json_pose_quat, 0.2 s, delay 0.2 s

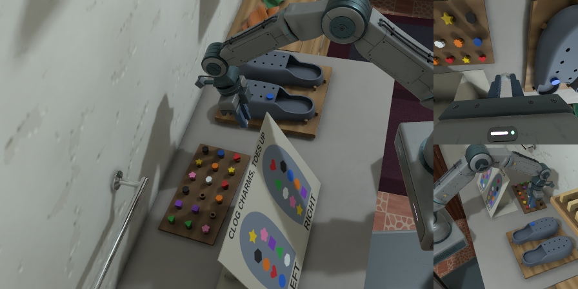R 589 -168 114, -27 10 -96, -31 -95 -1, 20. Base. Camera 564 863 1272, 7 -63 -77, -100 -1 -8
{"arm": {"position": [0.589, -0.168, 0.114], "rotation": [0.027, -0.977, 0.154, 0.144], "gripper": 0.020}, "base": [0.000, 0.000, 0.000]}

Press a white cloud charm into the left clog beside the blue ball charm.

{"arm": {"position": [0.541, -0.255, 0.131], "rotation": [0.022, -0.978, 0.148, 0.147], "gripper": 0.018}}
